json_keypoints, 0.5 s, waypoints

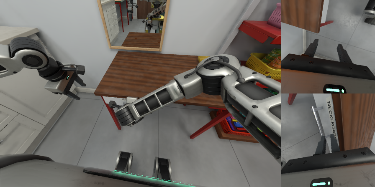R 398 86 711, 66 2 -75, 75 1 66, 16. L 361 329 842, 24 0 -97, -97 -2 -24, 60. Base. Head 8 50. Camera 116 11 1165, 64 9 -77, 14 -99 0
{"right": {"points": [318.4, 83.8, 800.2, 384.6, 85.5, 698.5, 411.5, 85.9, 722.5]}, "left": {"points": [332.3, 328.9, 958.1, 322.3, 328.5, 832.1, 399.6, 329.9, 851.1]}, "base": [0.0, 0.0, 0.000], "head": [0.140, 0.874]}

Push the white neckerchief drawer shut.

{"right": {"points": [306.4, 22.2, 876.0, 345.4, 23.5, 759.6, 390.1, 24.3, 786.2]}, "left": {"points": [331.3, 328.4, 957.8, 322.7, 328.4, 831.8, 398.9, 330.0, 851.2]}, "base": [0.1, -0.1, 0.000], "head": [0.139, 0.873]}
